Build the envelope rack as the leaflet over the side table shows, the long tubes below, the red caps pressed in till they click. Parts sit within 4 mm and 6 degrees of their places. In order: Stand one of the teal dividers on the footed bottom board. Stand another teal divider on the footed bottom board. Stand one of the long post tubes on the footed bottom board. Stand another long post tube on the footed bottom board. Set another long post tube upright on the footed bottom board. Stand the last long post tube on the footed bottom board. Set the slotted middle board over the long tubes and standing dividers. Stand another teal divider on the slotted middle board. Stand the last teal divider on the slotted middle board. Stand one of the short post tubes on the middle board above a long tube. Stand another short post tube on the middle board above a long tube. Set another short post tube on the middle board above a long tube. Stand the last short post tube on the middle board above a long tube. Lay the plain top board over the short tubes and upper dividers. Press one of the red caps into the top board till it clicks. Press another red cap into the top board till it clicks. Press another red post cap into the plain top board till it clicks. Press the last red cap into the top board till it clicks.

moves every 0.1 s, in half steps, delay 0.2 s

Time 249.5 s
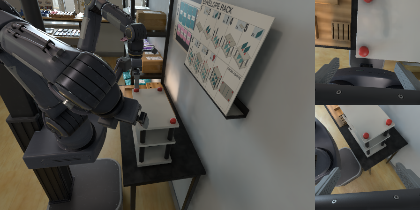C536 R485584346516581556596500472110e412532359 L480606444500600500521500402110e427535500

L479464461
L485476473
L491488486
hold
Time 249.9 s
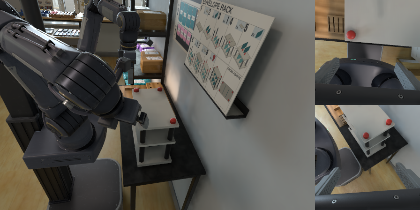C536 R485584346516581556596500472110e412532359 L475597434500600500521500402110e429534497

hold
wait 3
L497500503
hold
L499500503
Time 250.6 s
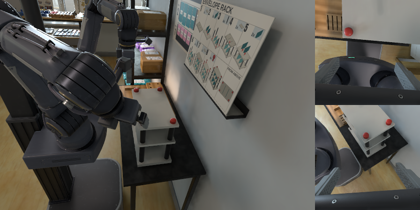C536 R485584346516581556596500472110e412532359 L474596432500600500521500402110e429534496

hold
hold
hold
hold
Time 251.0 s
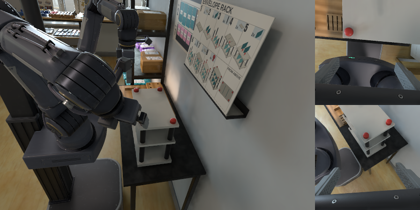C536 R485584346516581556596500472110e412532359 L474596432500600500521500402110e429534496

hold
hold
hold
hold
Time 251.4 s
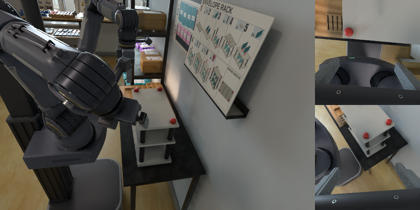C536 R485584346516581556596500472110e412532359 L475596432500600500521500402110e429534496

done
